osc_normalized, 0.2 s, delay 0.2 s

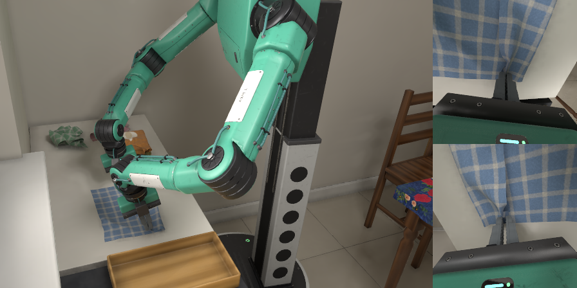R 467 -13 804, -24 -4 -97, 96 16 -24, 6. L 420 228 803, -25 -3 -97, -96 -15 25, 2. Base. Camera 501 1206 1633, -24 -84 -49, -97 23 7

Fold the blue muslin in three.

[-0.004, -0.006, 0.001, 0.000, 0.000, 0.000, 0.92, 0.000, 0.003, 0.000, 0.000, 0.000, 0.000, 1.00, 0.000, 0.000, 0.000]
